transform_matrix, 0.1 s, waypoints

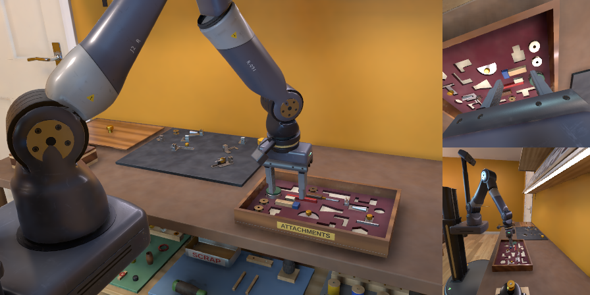R 449 -267 51, 16 0 -99, 1 100 0, 61. Base. Camera -373 -537 515, 82 43 -38, 44 -89 -6
matrix: -0.987 0.011 0.162 0.449 0.011 1.000 -0.002 -0.267 -0.162 0.000 -0.987 0.051; gripper: 0.061
base: 0.000 0.000 0.000

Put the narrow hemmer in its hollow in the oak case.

matrix: -0.989 -0.001 0.147 0.491 -0.001 1.000 0.000 -0.235 -0.147 0.000 -0.989 0.064; gripper: 0.023
